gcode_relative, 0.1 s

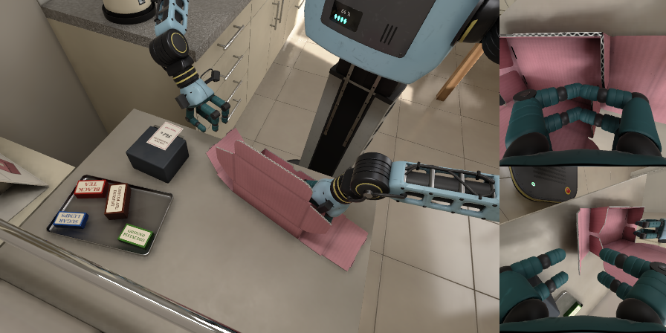R 353 -199 118, -4 60 -80, -4 80 60, 40, tips 19 -28 112, 19 28 112, -19 28 112, -19 -28 113. L 340 105 46, 9 -35 -93, -3 93 -35, 0, tips 18 3 105, 19 -6 109, -19 -6 109, -19 3 105. Base. Camera 696 184 666, -46 -35 -81, -66 75 5

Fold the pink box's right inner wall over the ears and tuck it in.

T1 G91 G1 X0.2 Y-3.8 Z-16.8 A1.2 B0.1 C0.0 S39.6
T2 G91 G1 X0.0 Y0.0 Z0.0 A0.0 B0.0 C0.0 S0.6
